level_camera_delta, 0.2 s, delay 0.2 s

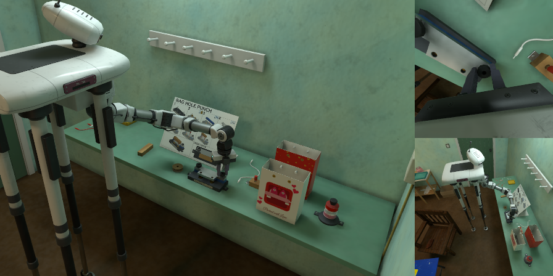R 118 1006 1413, 0 100 0, 96 0 27, 28. Base. Camera 1834, 2 50 87, 100 -4 0

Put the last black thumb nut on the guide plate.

R500501501500546501472 B500500500
